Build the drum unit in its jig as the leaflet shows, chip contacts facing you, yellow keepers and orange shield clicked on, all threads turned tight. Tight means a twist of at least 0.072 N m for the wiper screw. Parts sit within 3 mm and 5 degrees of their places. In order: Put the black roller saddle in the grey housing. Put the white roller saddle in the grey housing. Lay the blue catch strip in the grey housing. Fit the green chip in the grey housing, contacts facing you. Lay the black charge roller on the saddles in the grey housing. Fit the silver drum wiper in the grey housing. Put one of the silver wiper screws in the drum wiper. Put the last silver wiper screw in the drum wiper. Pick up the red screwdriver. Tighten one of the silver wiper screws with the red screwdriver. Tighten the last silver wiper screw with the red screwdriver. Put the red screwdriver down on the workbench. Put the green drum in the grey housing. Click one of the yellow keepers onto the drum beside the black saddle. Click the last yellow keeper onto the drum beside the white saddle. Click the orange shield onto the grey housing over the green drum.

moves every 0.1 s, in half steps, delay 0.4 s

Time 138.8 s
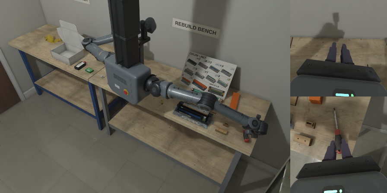C543 R676821497507585552599499488021e592740492 L487789730552564556573500431019e377753688

hold
hold
hold
hold
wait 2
R500502500
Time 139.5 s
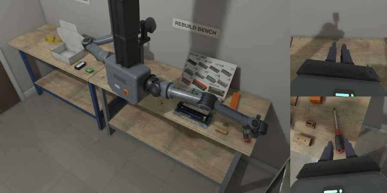C543 R676820497507585552599499488051e592740492 L487789730552564556573500431019e377753688

R499516502
R499534504
R498546506500502500500
R499548504
R499542502500502500500
R500536500
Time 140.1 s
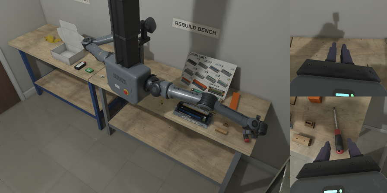C543 R676824497507585552599499488055e592742492 L487789730552564556573500431019e377753688

R500522500
R500508500
hold
hold
R500500500500500500497
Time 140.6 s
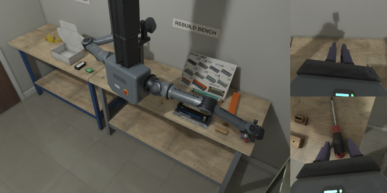C543 R676835498507585552599500486055e594749492 L487789730552564556573500431019e377753688

hold
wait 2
R500500500500500500497
hold
R500500500500500500497
hold
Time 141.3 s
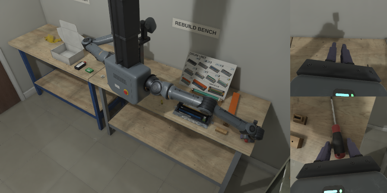C543 R676835498508585552599500486052e594749492 L487789730552564556573500431019e377753688

R500500500500500500497
hold
R500500500500500500497
hold
R500500500500500500497
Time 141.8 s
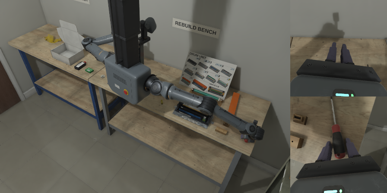C543 R676835498508585552599500486044e594749492 L487789730552564556573500431019e377753688

hold
R500500500500500500497
hold
R500500500500500500497
hold
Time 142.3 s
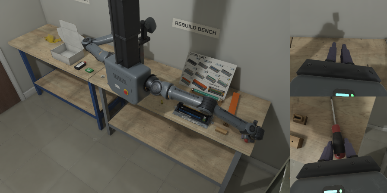C543 R676835498508585552599500486038e594749492 L487789730552564556573500431019e377753688

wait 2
R500492500
R499470502
R501446503
R503428499
R501424498
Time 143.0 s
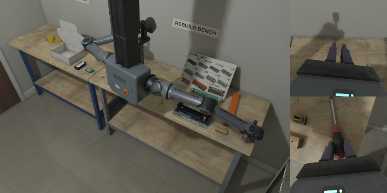C543 R676835498508585552599500486033e594749492 L487789730552564556573500431019e377753688

R498434499
R498452499
R500474500
hold
R500500500
